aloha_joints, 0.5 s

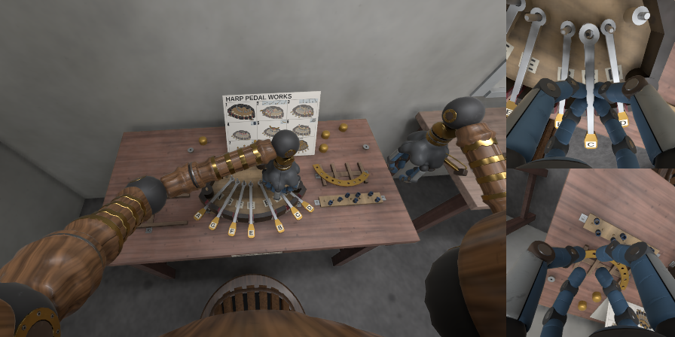R joints 96 52 -85 112 55 -107 -63, 494 -574 222, 0 0 -100, 31 95 0, 28, tips 0 -24 179, 24 0 179, 0 24 179, -24 0 179. L joints 12 43 -83 96 -135 98 60, 505 -140 114, -3 -2 -100, 95 -31 -2, 12, tips 0 16 176, 16 -2 177, 2 -16 177, -15 2 176. Torso joints 525. Base. Head -4 58. Camera 105 -9 935, 52 -4 -85, -8 -100 0
[0.208, 0.753, -1.447, 1.682, -2.349, 1.718, 1.041, 0.06, 0.000, 0.016, 0.176, 0.016, -0.002, 0.177, 0.002, -0.016, 0.177, -0.015, 0.002, 0.176, 1.668, 0.906, -1.481, 1.948, 0.953, -1.864, -1.108, 0.15, 0.000, -0.024, 0.179, 0.024, 0.000, 0.179, 0.000, 0.024, 0.179, -0.024, 0.000, 0.179, 0.525, 0.000, 0.000, 0.000, -0.076, 1.013]

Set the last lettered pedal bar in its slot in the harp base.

[0.207, 0.744, -1.438, 1.663, -2.335, 1.710, 1.041, 0.00, 0.002, -0.002, 0.165, -0.009, 0.016, 0.159, -0.011, 0.009, 0.159, 0.009, -0.015, 0.160, 1.669, 0.906, -1.481, 1.948, 0.953, -1.864, -1.108, 0.15, 0.000, -0.024, 0.179, 0.024, 0.000, 0.179, 0.000, 0.025, 0.179, -0.024, 0.000, 0.179, 0.525, 0.000, 0.000, 0.000, -0.077, 1.013]
